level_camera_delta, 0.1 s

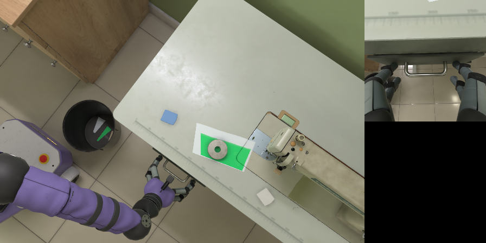R -29 1056 -33, 35 81 47, 81 0 -59, 112, tips 18 -64 147, 18 64 147, -18 64 147, -18 -64 147. Camera 1742, 0 99 13, 100 0 0

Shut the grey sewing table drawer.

R502500503500500500499t500501499i500499500m500500500r500500500
